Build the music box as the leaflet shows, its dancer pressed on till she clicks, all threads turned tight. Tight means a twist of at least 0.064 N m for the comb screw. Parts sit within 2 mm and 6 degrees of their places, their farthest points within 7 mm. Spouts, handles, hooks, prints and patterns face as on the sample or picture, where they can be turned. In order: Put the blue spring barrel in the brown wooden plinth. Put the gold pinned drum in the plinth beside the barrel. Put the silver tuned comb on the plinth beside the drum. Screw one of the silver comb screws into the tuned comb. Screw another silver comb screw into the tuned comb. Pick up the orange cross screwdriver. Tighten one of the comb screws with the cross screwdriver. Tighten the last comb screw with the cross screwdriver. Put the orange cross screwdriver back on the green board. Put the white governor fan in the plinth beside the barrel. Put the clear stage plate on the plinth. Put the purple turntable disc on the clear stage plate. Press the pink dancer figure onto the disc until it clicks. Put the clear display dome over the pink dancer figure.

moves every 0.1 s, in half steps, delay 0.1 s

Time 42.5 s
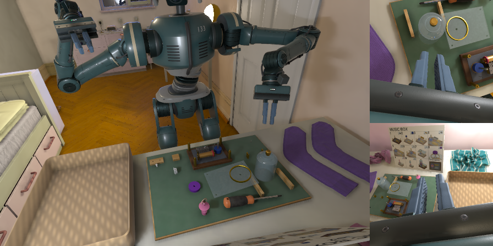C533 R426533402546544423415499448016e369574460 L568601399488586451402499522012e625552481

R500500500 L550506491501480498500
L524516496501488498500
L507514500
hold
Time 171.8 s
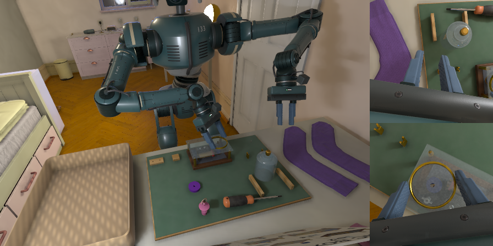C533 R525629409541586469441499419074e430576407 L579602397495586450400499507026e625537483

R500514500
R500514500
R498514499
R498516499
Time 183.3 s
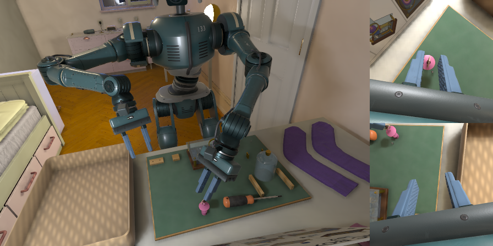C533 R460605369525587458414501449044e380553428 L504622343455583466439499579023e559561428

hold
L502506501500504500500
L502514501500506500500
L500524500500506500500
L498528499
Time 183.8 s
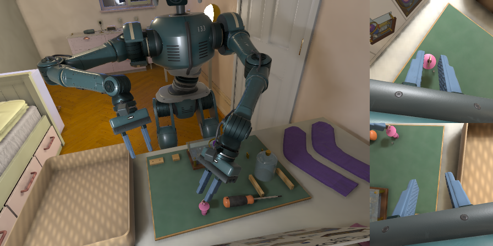C533 R460605369525587458414500449044e380553428 L505623343455583467441500580023e559562428

L499530502
L500530500
L501526498
L500520500
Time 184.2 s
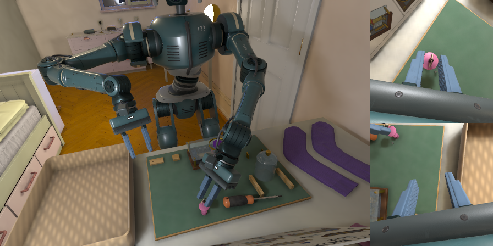C533 R460605369525587458414500449044e380553428 L505630343454583467442500581023e555566429

L500510500
L500504500
hold
L500500500501502498477
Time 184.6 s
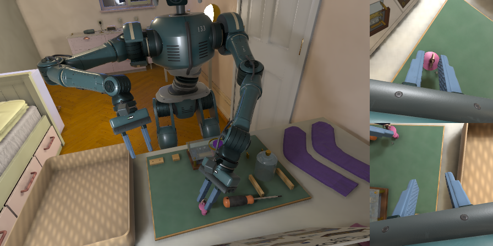C533 R460605369525587458414500449044e380553428 L505632343454583467442500581023e553568429

hold
L500500500500500500500
hold
hold
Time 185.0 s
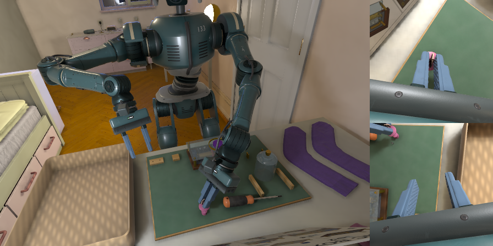C533 R460605370525587458414501449044e380553428 L504632343454583468442500582008e552568429

L500502500
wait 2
L500490500
L500476500
L504458509500504500500
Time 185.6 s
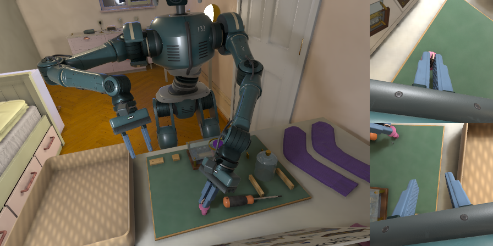C533 R460605369525587458414501449044e380553428 L504632343454583468442500582007e553567429

L507448523500506500500
L514448546500510500500
L518454570502514501500
L524460587502514501500
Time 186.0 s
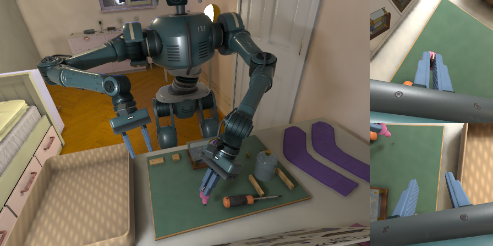C533 R460605369525587458414501449044e380553428 L506622348453583469446500584007e566561429

L526464596502514501500
L528468599502514501500
L528472599502516501500e581466543
L528472599502516501500
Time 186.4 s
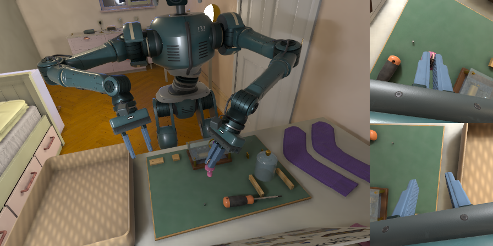C533 R460605369526587458414501449044e380553428 L511614368450583474454500589007e588553436

L529470598500514500500
L529472598500514500500
L528476599502516501500
L526486596503516499500
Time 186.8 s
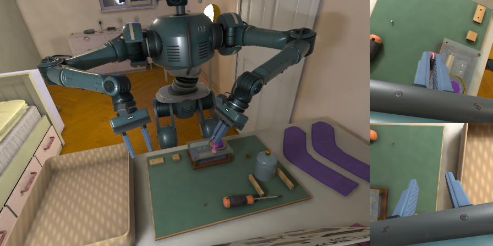C533 R460605369526587458414501449044e380553428 L518607389448583479464501593007e603547447

L524498587500516500500
L515516559500514500500
L508532529
L502536508503504499500
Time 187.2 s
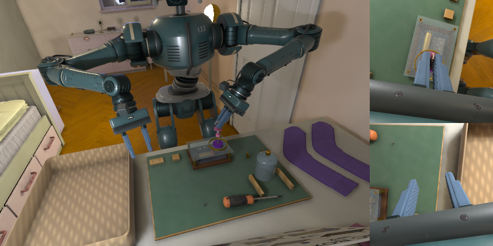C533 R460605370525587458414501449044e380553428 L522607407446583485474501597007e612547457

L499530502
L500516500
hold
hold
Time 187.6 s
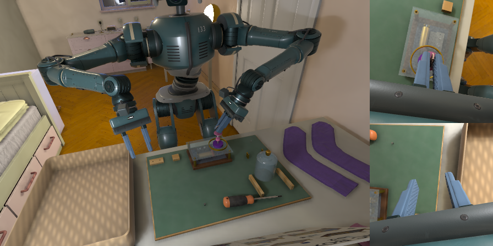C533 R460605369525587458414501449044e380553428 L523613408446583487476500597007e612550457

L500500500
hold
L500502500499498502500
L498504499497496501500
L500508500
L500508500
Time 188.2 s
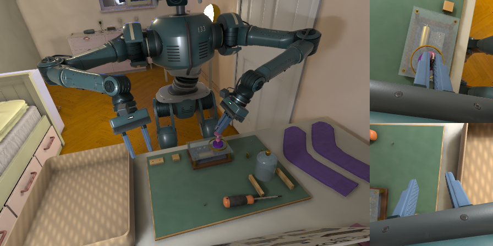C533 R460605369525587458414500449044e380553428 L523614408446583485474500597007e612550457

L501510498
L501510498
L500510500e496496495
L500512500e496496495
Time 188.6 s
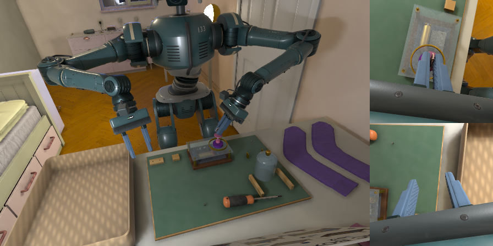C533 R460605369525587458414500449044e380553428 L523615408446583485474501597007e612551457

L498510499e498506499
L500512500e498508499
L501516498
L501520498
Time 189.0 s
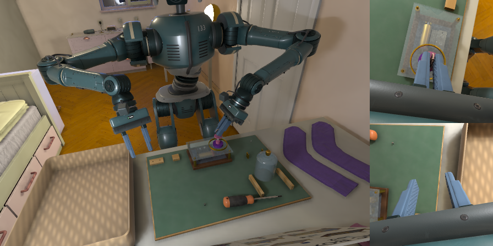C533 R460605370525587458414500449044e380552428 L523617408446583485474501597007e612551457

R501500498 L500522500
hold
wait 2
L500512500
L500502500502500497510
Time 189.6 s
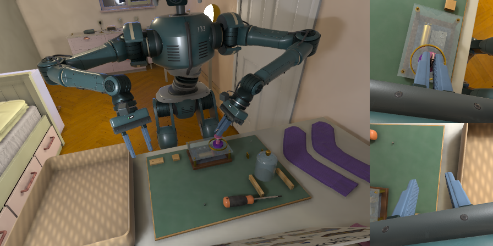C533 R460605370525587458414500449044e380553428 L523617408445582484474501597007e612551457

L500500500501500498507
hold
hold
L501496498
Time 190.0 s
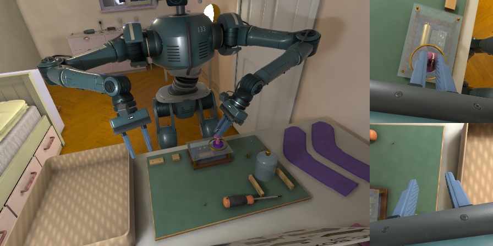C533 R460605370525587458414501449044e380553428 L523617408446583485474501597014e612551456

L501486498
L501472498
L500458500500498500500
L501448498503496499500
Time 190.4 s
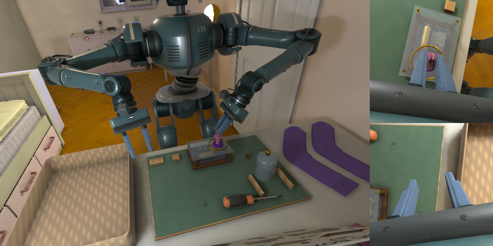C533 R460605370525587458414500449044e380553428 L523613408446583485474501597014e612550457

L512452488501484498500
L525464478501470498514
L539476468501464498500
L547484461501462498500
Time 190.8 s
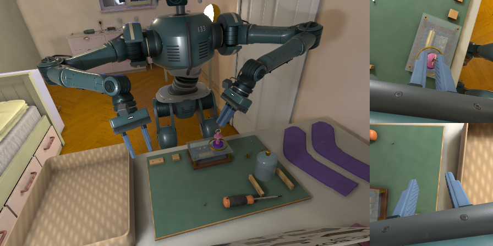C533 R460605370525587458414501449044e380553428 L525604406449583479462500593017e614545459

L555492456502460497500e509482515
L559498454502462497500e505482510
L560500452501462498500e507492511
L560502452503462499500
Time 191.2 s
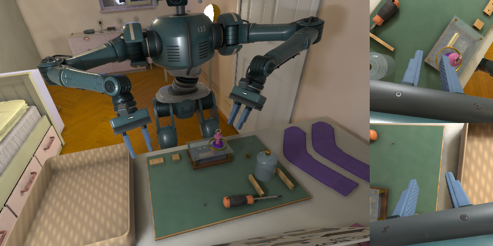C533 R460605370525587458414501449044e380553428 L537601397458584467438500578028e616541462

L561506455504462498500
L558506456502462497500
L557510457501462498500
L553514460503462499500
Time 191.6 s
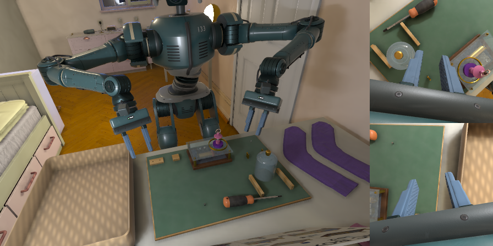C533 R460605370525587458414501449044e380553428 L550602387470586458418499557028e616541463

L546522467503462499500
L536528475501464498500
L520530487501476498500
L508526495501490498500e495504492
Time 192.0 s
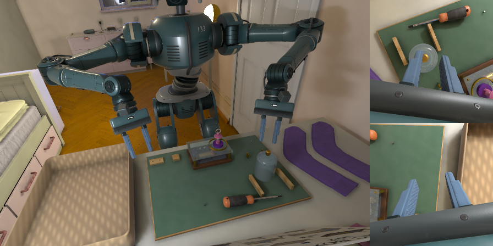C533 R460605370525587458414501449044e380553428 L560607379483586453405498532028e615543461

L501516498e498496496
Le500496500
hold
hold
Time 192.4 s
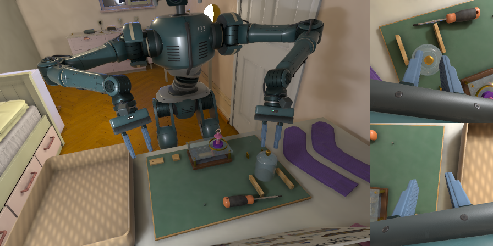C533 R460605370525587458414500449044e380553428 L561610379485587452404499528028e614543460

L502508501
L502516501497498501500
L502522501
L502524501
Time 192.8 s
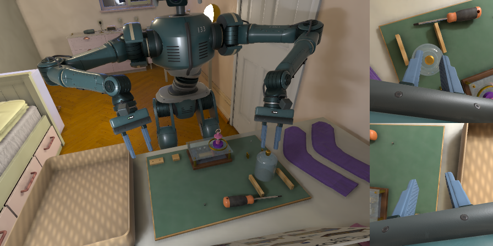C533 R460605370525587458414500449044e380553428 L561612379485586452404499527028e615544460

L501524498
L500518500
L500508500
hold
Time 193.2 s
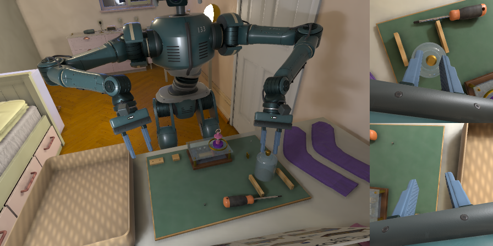C533 R460605370525587458414500449044e380553428 L561617379485586451404499527028e614546460

hold
L500500500500500500482
hold
hold
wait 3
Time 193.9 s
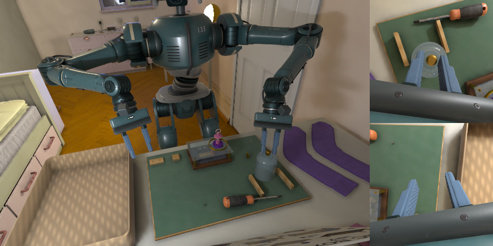C533 R460605370525587458414500449044e380553428 L561617379485586451404499527019e614546460

hold
hold
hold
L500500500500500500490
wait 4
L500488500
L497474501
L492454505
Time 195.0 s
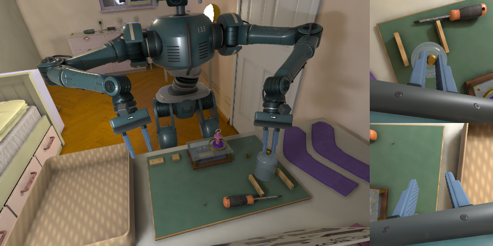C533 R460605369525587458414500449044e380553428 L561615379485586451404499527015e614546460

L485440512
L465430526
L448426538e496460500
L438428547
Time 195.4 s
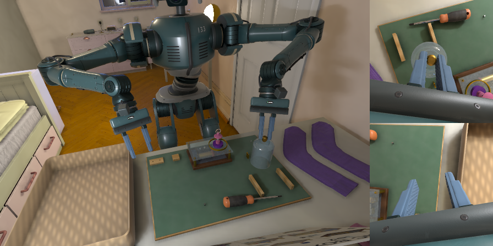C533 R460605370525587458414500449044e380553428 L556602383485586451404499527015e615541461

L435432549
L433438552
L431438551
L431438551e472454480
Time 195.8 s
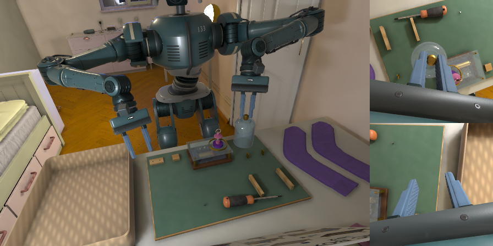C533 R460605370525587458414501449044e380553428 L541588394486586451404499527015e613533460

L430442553
L433456552
L441476546500502500500
L462504528
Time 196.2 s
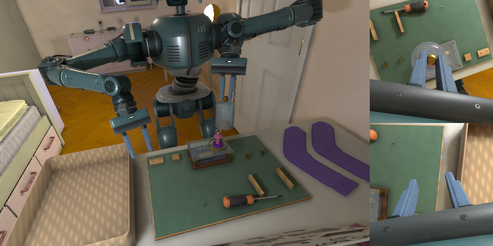C533 R460605370525587458414500449044e380553428 L527577406486586451404500527015e606524455

L484528511
L499540502
L500542500
L499542502e496514491
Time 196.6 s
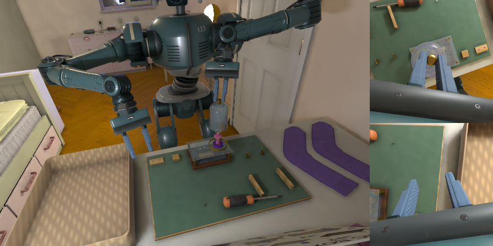C533 R460605370525587458414500449044e380553428 L524583408485586451404499528015e603525452

L500538500
L500538500
L500540500
L500540500
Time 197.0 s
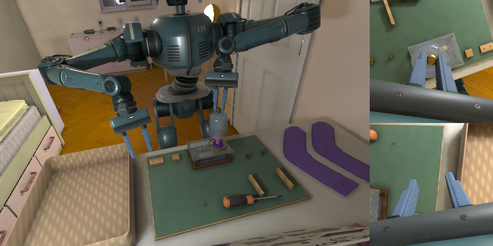C533 R460605370525587458414500449044e380553428 L523592408485586452404499528015e603529449

L502538501
L502532501
L499526502
L500514500
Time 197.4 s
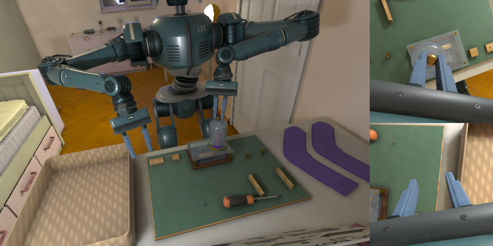C533 R460605370525587458414500449044e380553428 L524599408485586452404499528015e603534448

L500504500
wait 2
L500500500
L500502500
L500506500
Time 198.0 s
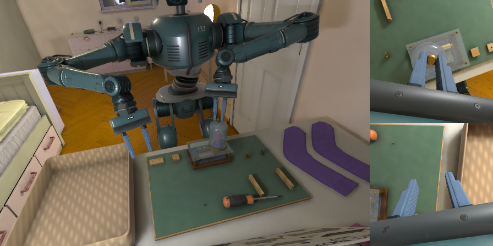C533 R460605370525587458414501449044e380553428 L523601408485586451404499528015e603535447

L500508500
L500508500
L500508500
L500510500
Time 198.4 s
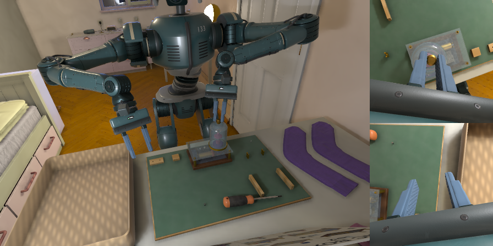C533 R460605370525587458414501449044e380553428 L524602408485586451404499528015e603537447

L500510500e497498498
L499506502
hold
hold
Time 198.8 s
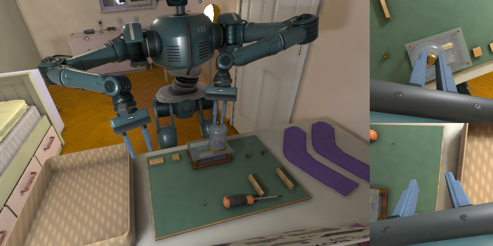C533 R460605370525587458414501449044e380553428 L523604408485586451404500528015e602537447

hold
L500502500501500498510
L501500498501500498506
hold
hold
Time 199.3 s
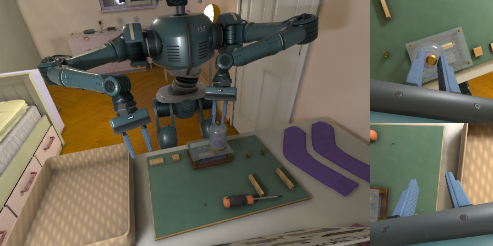C533 R460605370525587458414501449044e380553428 L523604408486587452404500528021e602537446

L500494500
L499484502
R500500500500500500516 L502470501
L508456498
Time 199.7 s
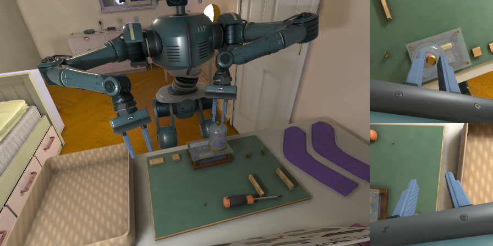C533 R460605370525587458414501449045e380553428 L523602408486586452404500528021e602536447

L524456496502498501500
L543466491500494500500
L565480486500490500539
L583488483500486500500e546496559
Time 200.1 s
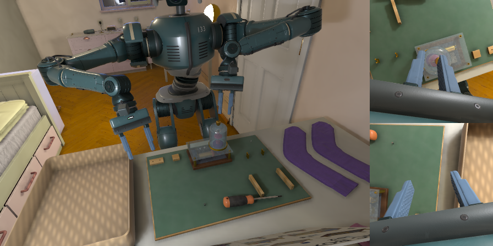C533 R460605370525587458414501449060e380553428 L530593407487586451403500525021e606531452

L594492481500484500500e549502565
L597494480500484500500e546510566
L593498482500484500500e536510560
L582500485500486500500
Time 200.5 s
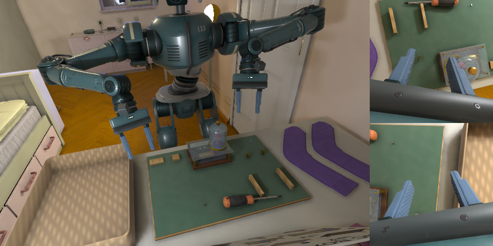C533 R460605370525587458414501449060e380553428 L550592403492586450401499514056e617532466

L564498488500490500500
L542498493500494500500
L524500496500496500500
hold
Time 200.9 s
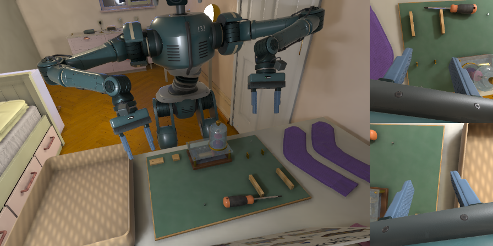C533 R460605370525587458414501449060e380553428 L562591400495586450400499507060e622534475

hold
hold
hold
hold
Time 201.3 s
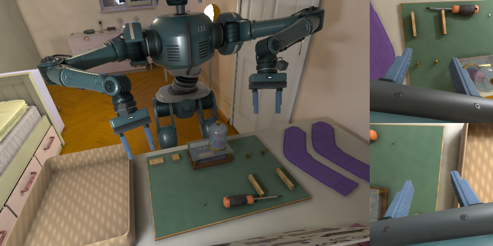C533 R460605370525587458414501449060e380553428 L563592400495586450400499507060e622534476

hold
hold
hold
hold
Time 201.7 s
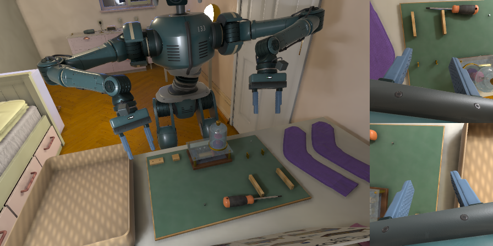C533 R460605370525587458414500449060e380553428 L563592400495586450400499507060e622534475

done
